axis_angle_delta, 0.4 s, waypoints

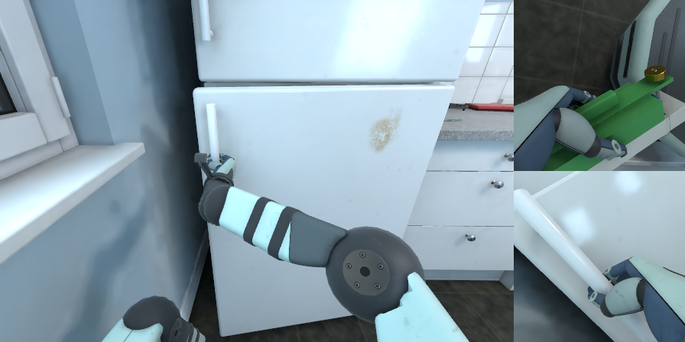R 713 125 904, 73 68 4, 68 -73 0, 0, tips 13 39 101, 18 46 104, 3 39 104, -10 43 103. L 324 143 320, -84 33 -44, -30 41 86, 62, tips 12 -4 106, 18 -82 106, 3 -77 106, -11 -76 103. Base. Head 0 25. Camera 148 1 1133, 90 0 -43, 0 -100 0

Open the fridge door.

right position: -0.1 0.1 0.1; thumb: 0.4 2.5 -1.5; index: -0.1 -1.7 -0.8; middle: 0.1 -0.7 -0.3; ring: 0.1 -0.6 -0.3
left position: 0.1 0.0 0.2; rotation: 0.26 -0.48 -0.83 0.1; gripper: 4.7; thumb: 0.2 -3.3 -0.5; index: 0.0 1.5 0.2; middle: 0.1 1.7 -0.2; ring: 0.0 0.8 0.0
base: -1.2 -0.2 0.0
